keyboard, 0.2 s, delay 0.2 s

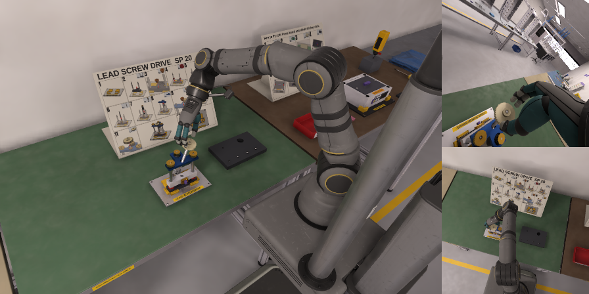R -43 571 673, -1 100 -1, -50 -2 -87, 38, tips 13 14 105, 21 65 105, 6 64 105. Base. Camera 788, 6 66 75, 100 -9 0

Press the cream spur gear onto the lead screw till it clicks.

> d1 r3 e1 z33 thumb 0 -3 1 index -1 2 0 middle 0 2 0
